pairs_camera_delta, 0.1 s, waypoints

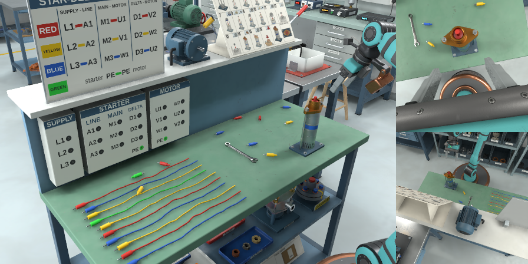R 513 -166 1365, -29 63 72, 76 -30 57, 80. Base. Camera 811, 2 -87 -48

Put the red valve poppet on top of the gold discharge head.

done
